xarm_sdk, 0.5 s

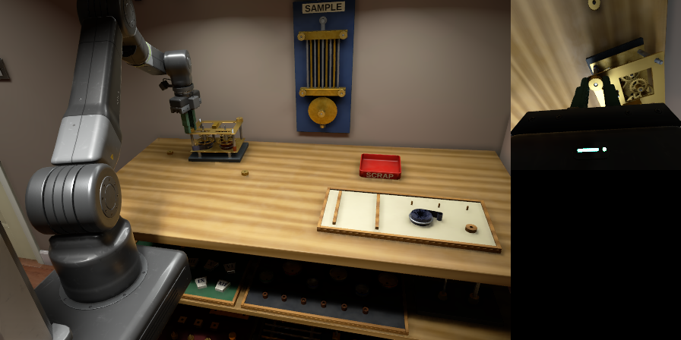R 717 108 122, 0 0 -100, 98 -19 0, 22. Base. Camera -379 -474 592, 84 28 -47, 27 -96 -8
arm.set_servo_cartesian([716.6, 108.1, 121.7, 179.8, 0.2, 78.8])
arm.set_gripper_position(170)
base.move(0.0, 0.0, 0.0)

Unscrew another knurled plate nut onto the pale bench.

arm.set_servo_cartesian([716.4, 108.2, 120.8, 179.9, 0.1, 135.5])
arm.set_gripper_position(2)
base.move(0.0, 0.1, 0.0)
